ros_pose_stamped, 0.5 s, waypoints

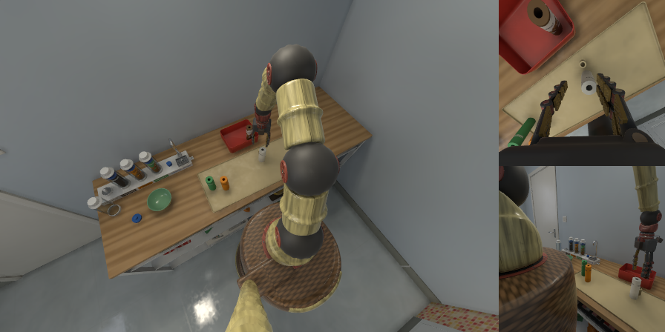R 563 -206 169, 1 -1 -100, -56 -83 0, 64. Base. Camera 36 157 1055, 41 -23 -88, -48 -88 0
pose: {position: {x: 0.5630, y: -0.2062, z: 0.1686}, orientation: {x: 0.955, y: -0.295, z: 0.006, w: 0.003}}
gripper: {position: 0.0643}
base: {forward: 0.0000, left: 0.0000, turn_left: 0.000}

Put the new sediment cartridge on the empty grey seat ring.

pose: {position: {x: 0.5290, y: -0.2028, z: 0.1666}, orientation: {x: 0.953, y: -0.302, z: 0.005, w: 0.002}}
gripper: {position: 0.0636}
base: {forward: 0.0000, left: -0.0005, turn_left: 0.000}
